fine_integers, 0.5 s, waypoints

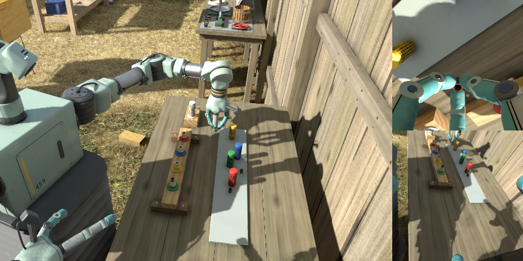R 362 -162 280, 15 92 -35, 97 -20 -12, 142, tips 0 -82 147, 71 41 147, -71 41 147. L 404 555 109, 0 1 -100, 19 -98 -1, 7, tips 0 11 146, 9 -5 146, -10 -6 146. Base. Camera 711 -477 877, -29 75 -59, 92 38 4
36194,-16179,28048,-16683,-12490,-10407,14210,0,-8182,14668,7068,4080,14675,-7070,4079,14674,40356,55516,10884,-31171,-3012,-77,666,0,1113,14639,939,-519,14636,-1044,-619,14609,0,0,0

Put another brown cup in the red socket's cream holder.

36222,-16232,28031,-16680,-12487,-10424,14210,0,-8180,14669,7068,4079,14675,-7068,4079,14675,29481,50019,11566,-31202,-3034,-10,0,0,331,14238,-90,114,14001,-40,-72,14035,-25,-4,-1
